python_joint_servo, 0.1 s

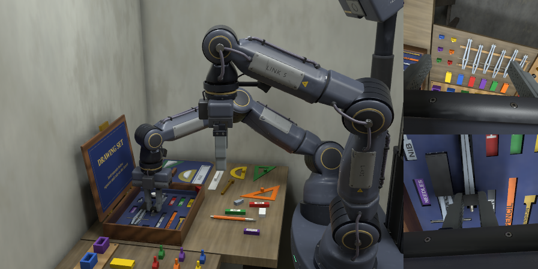R joints -9 60 28 54 -42 82 -44, 596 -26 33, 0 0 -100, -99 14 0, 20. L joints -4 5 4 62 -22 114 -1, 375 322 345, 0 0 -100, 0 100 0, 110. Torso joints 333. Base. Camera 341 1212 695, 8 -94 -33, -100 -8 -3
right.servo_j([-0.165, 1.047, 0.490, 0.949, -0.738, 1.438, -0.775])
right.gripper.move(0.020)
left.servo_j([-0.069, 0.083, 0.067, 1.085, -0.387, 1.993, -0.021])
left.gripper.move(0.110)
torso.move(0.333)
base.move(0.000, 0.000, 0.000)

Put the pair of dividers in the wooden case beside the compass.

right.servo_j([-0.167, 1.049, 0.489, 0.949, -0.738, 1.438, -0.773])
right.gripper.move(0.010)
